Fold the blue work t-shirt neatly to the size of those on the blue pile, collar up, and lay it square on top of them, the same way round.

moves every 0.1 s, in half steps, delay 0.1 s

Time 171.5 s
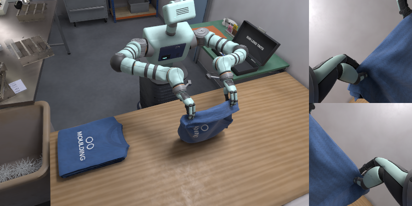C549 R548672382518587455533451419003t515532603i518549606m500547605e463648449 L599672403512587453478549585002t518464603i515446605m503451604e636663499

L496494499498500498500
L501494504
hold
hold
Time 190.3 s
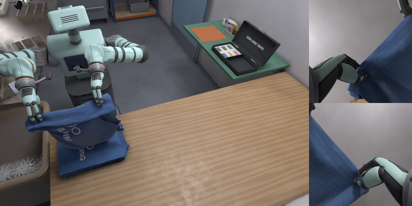C549 R402645356518589457534454418003t514532603i518548606m500547606e318636421 L453645377512589455477546585002t518463603i515446605m503451604e488648467

R513536469 L515536469
R513536469 L513536469
R513534469 L513534469
R513534471 L513534471
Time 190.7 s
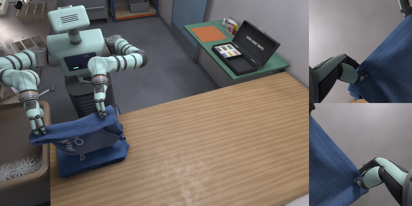C549 R405654348518589457534453418003t514532603i518548606m500547606e322640417 L456654369512589455477547585002t518463603i515446605m503451604e487653464

R511532472 L512532474
R510530474 L512530474
R510530476 L510530474
R510528476 L510528476
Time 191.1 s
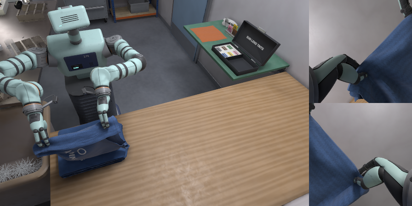C549 R407662341518589457534453418003t514532603i518548606m500547606e326645415 L458662361512589455477547585002t518463603i515446605m503451604e485658462

R510526478 L510526478
R509522480 L509524480
R507522482 L507520482
R507518484 L507518484
